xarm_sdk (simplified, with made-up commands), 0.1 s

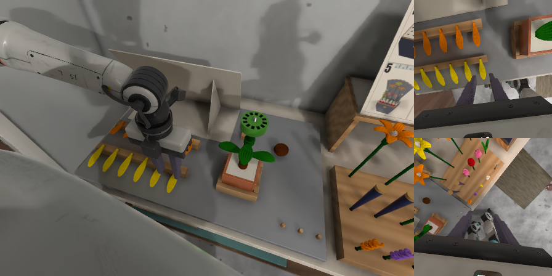R 335 -300 1103, 0 0 -100, -77 -64 0, 63. L 323 251 875, -1 0 -100, 16 -99 0, 38. Base. Head 28 50. Camera 138 36 1330, 56 30 -77, 47 -88 0
right.set_servo_cartesian([335.2, -300.3, 1102.5, 179.9, 0.0, -50.2])
right.set_gripper_position(419)
left.set_servo_cartesian([322.6, 251.0, 874.6, -180.0, 0.4, 8.9])
left.set_gripper_position(251)
base.move(0.0, 0.0, 0.0)
head.move(28.4, 50.3)

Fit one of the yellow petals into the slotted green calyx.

right.set_servo_cartesian([335.0, -300.3, 1102.9, 179.9, 0.0, -50.2])
left.set_servo_cartesian([322.5, 251.0, 854.6, -179.8, -0.1, 9.4])
